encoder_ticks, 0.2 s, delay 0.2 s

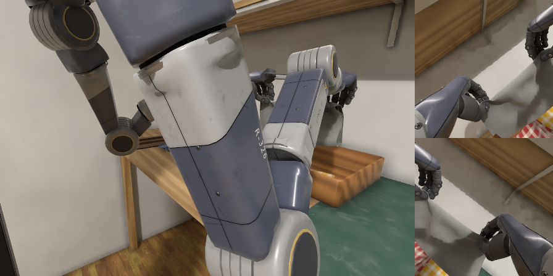R joints 25 26 -38 106 8 -48 10, 608 -108 1000, 63 16 -76, 74 18 65, 1, tips 16 41 122, 21 57 124, 4 58 124, -13 54 122, -27 57 109. L joints 23 27 -41 105 4 -48 15, 609 87 999, 63 -16 -76, -74 18 -65, 0, tips 16 -42 122, 21 -57 125, 4 -56 124, -13 -53 121, -28 -55 109. Torso joints 554. Base. Camera 25 -390 1070, 56 78 -27, 81 -58 1
2328,2342,1611,3253,2141,1497,2156,1,16,41,122,21,57,124,4,58,124,-13,54,122,-27,57,109,2311,2357,1579,3243,2097,1498,2214,0,16,-42,122,21,-57,125,4,-56,124,-13,-53,121,-28,-55,109,554,0,0,2048

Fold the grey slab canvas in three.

2366,2206,1594,3401,2115,1454,2100,0,16,46,120,21,55,123,4,56,124,-13,54,122,-27,57,109,2348,2220,1558,3390,2061,1456,2159,0,17,-48,120,21,-53,123,4,-55,123,-13,-53,121,-28,-55,109,554,0,0,2048
